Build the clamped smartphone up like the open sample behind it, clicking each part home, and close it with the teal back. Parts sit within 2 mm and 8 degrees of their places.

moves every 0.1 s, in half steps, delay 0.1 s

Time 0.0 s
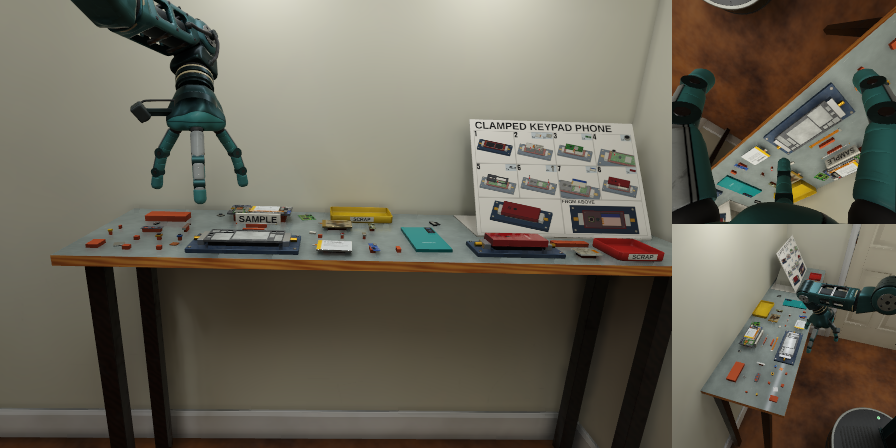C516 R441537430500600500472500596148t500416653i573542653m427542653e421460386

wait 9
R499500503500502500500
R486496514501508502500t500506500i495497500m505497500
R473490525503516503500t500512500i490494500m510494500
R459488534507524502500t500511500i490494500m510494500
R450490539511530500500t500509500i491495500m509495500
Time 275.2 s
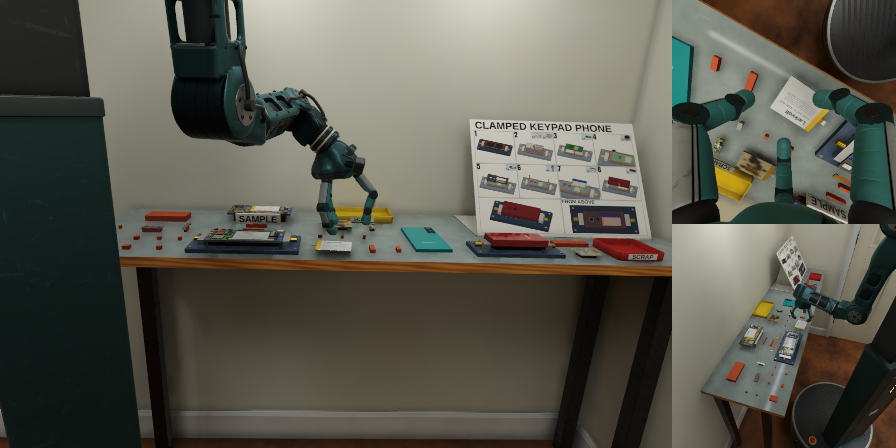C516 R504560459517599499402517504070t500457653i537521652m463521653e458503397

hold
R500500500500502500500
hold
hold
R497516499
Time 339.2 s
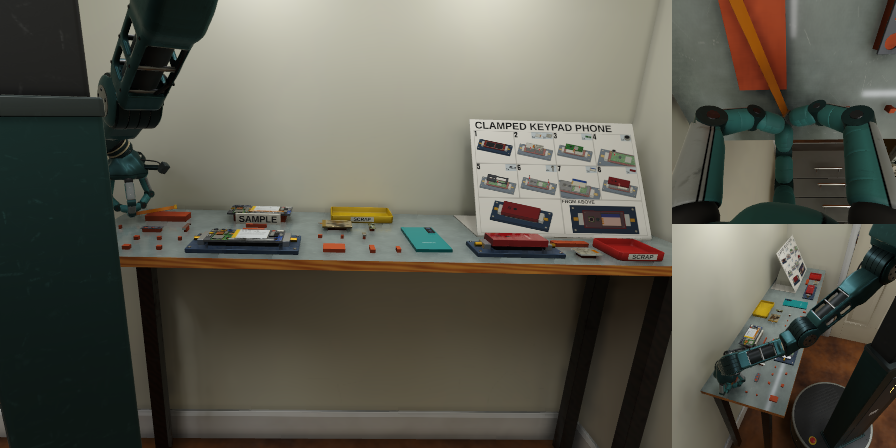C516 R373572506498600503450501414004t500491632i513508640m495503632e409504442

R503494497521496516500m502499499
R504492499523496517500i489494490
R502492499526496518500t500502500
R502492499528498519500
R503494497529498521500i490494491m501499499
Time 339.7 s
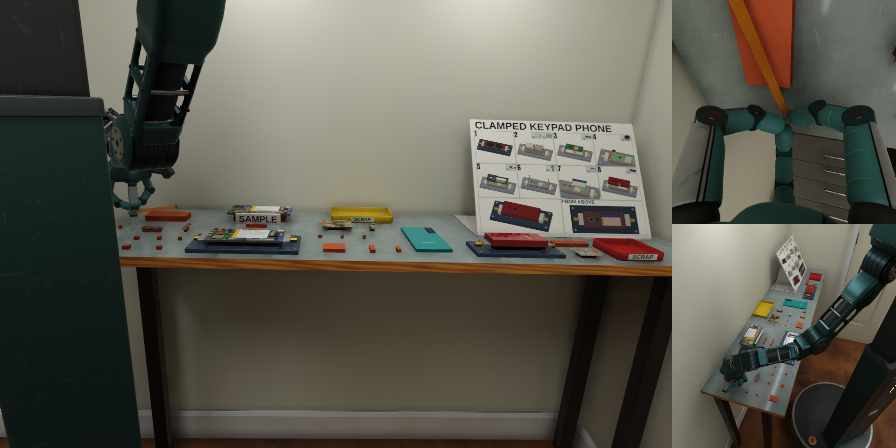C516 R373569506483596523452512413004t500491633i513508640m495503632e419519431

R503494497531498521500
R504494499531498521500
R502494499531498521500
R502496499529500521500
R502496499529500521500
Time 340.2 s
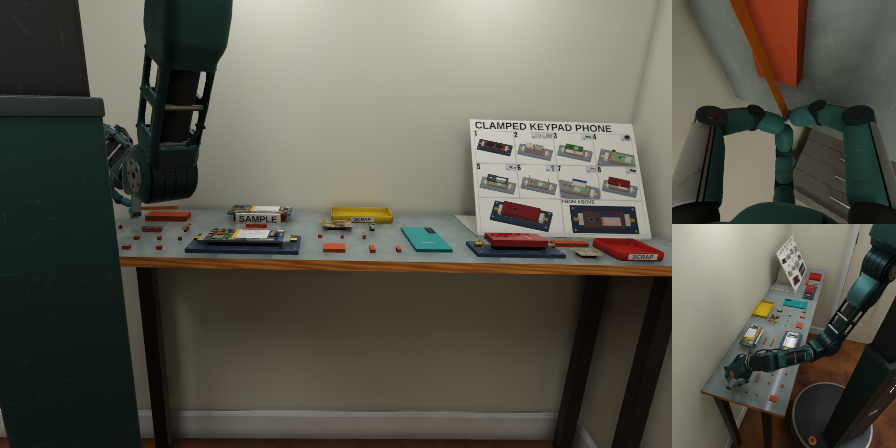C516 R374567506465580548449527418004t500491633i513508640m495503632e430530418

R504496499527502520500
R504498499524502519500
R502500499523502517500
R499500498520502514500
R499500498517502511500
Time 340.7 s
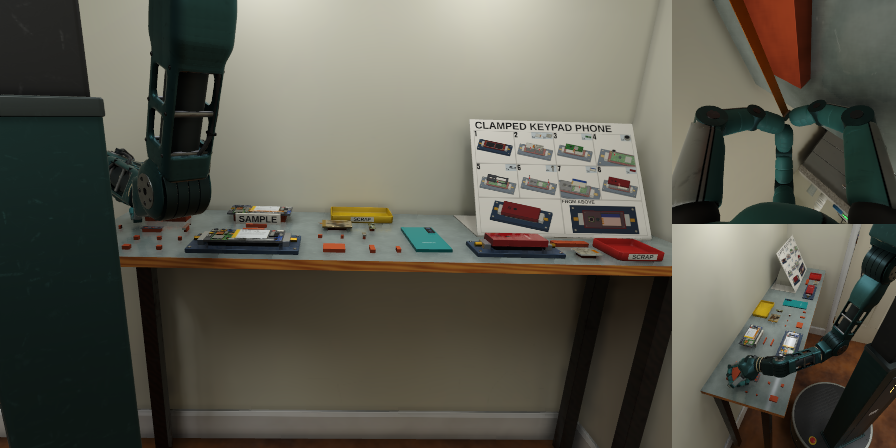C516 R374566506454562564443535425004t500491633i513508640m495503632e437534410

R500500500509500507500
R500500500503500503500
hold
hold
hold
Rt500499502i493496493m499501501
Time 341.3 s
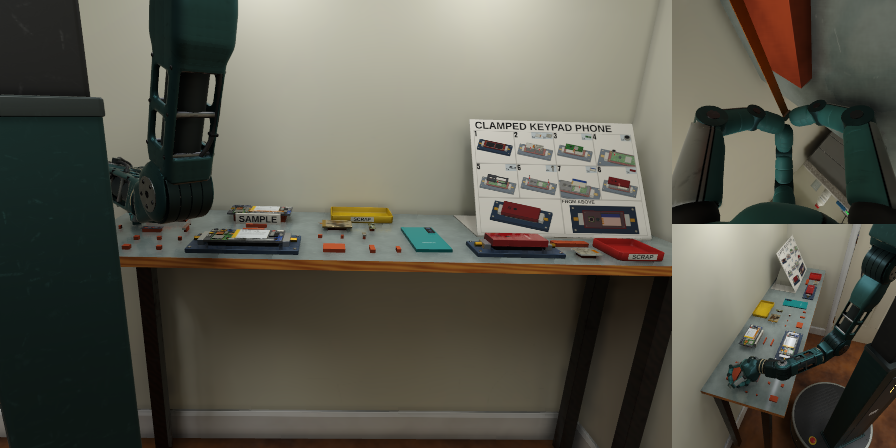C516 R374566506452554569441537429004t500491633i513508640m495503632e439535409

Rt500494503i498499495m493504503
Rt500491504i502501497m490506504
Rt500491503i502501497
hold
hold
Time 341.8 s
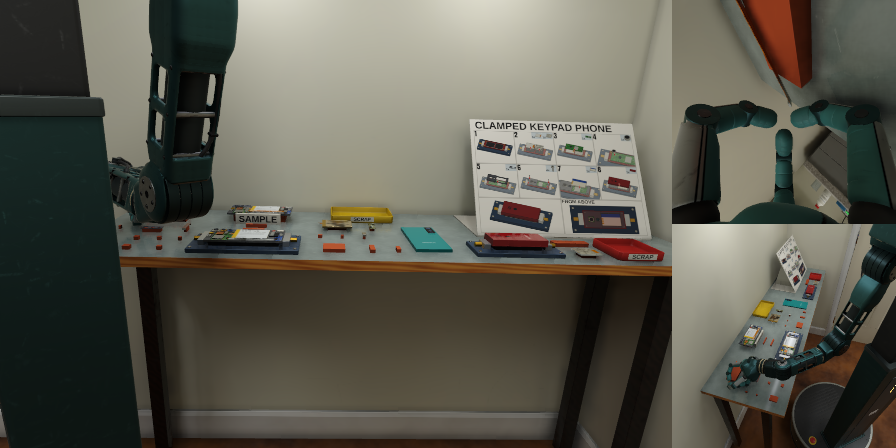C516 R374566506452554569441537429018t500482636i515509636m486508636e439535409

Rt500501500
Rt500501500
hold
hold
hold
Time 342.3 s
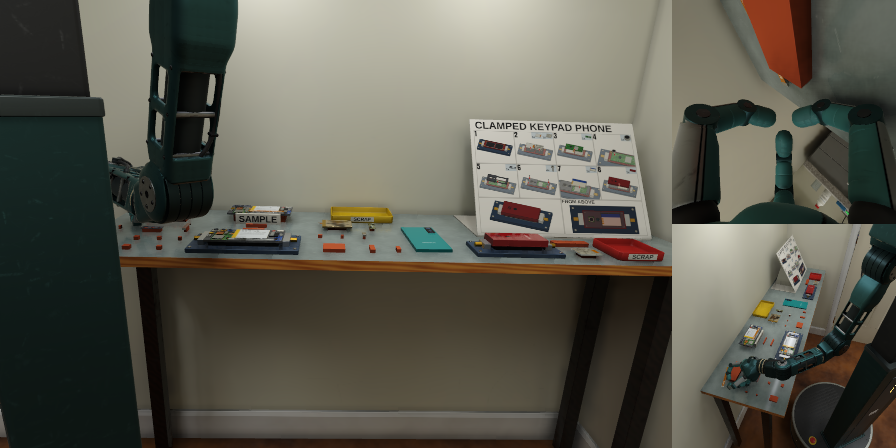C516 R374566506452554569441537429020t500482637i516509636m484509636e439535409

R500498500
R502482499t500498500i502501500m498501500
R500464500
R501456502496500495500
R499458504490498491500
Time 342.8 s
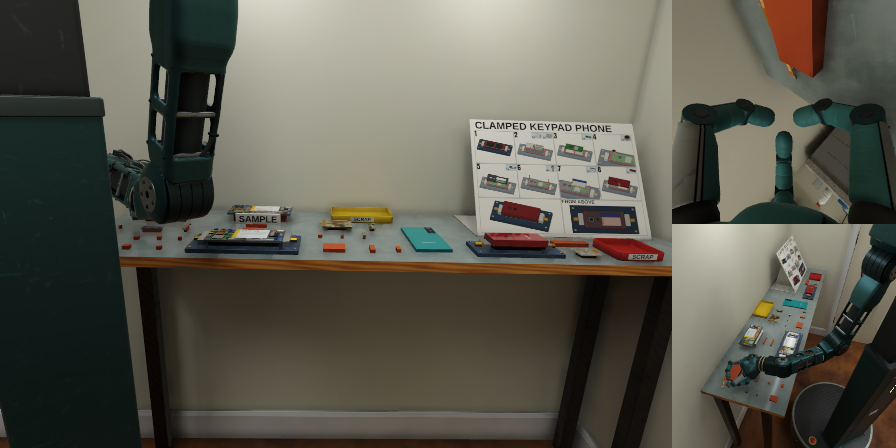C516 R374562506452554569441537429022t500480637i517510636m483510636e439535408

R497470510486496484500
R495482510482494479500
R495486510476494475500
R496486512473494474500
R496486512473492474500
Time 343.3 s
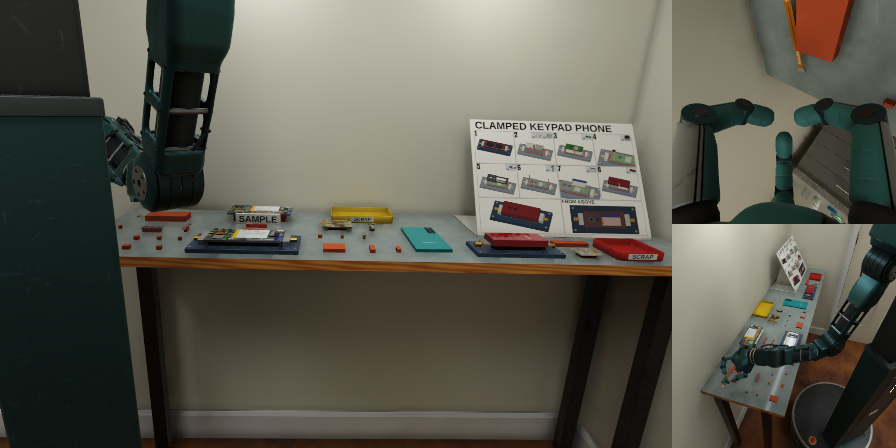C516 R373555508461573556450534420024t500480637i518510636m483510636e434532415

R496488512473492474500
R496486512473492474500
R496486512473492474500
R497486514472490476500
R497486514472490476500
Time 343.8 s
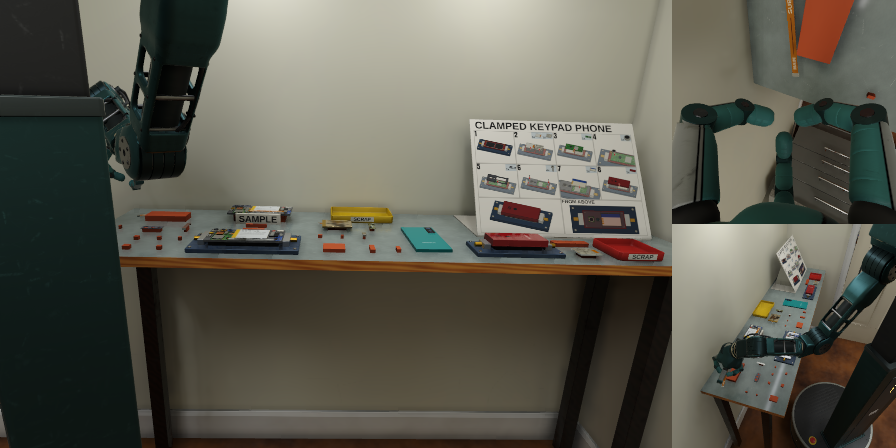C516 R372552511477592533464523410024t500480637i518510636m483510636e423523428

R496488512472492476500
R494488513473492478500
R496490512473492480500
R497490510477492483500
R498492507485494488500
